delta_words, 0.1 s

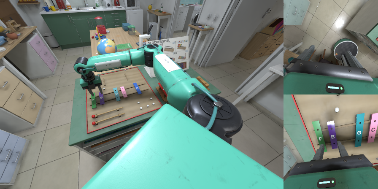R -303 490 450, 1 100 0, 93 -1 37, 46. L -588 256 -133, 0 100 0, 69 0 72, 110. Base. Head -46 48. Camera 574, 0 75 67, 100 0 0

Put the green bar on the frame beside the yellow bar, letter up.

R left 36 down 8 near 6 tipaway 0 L right 0 B500500500
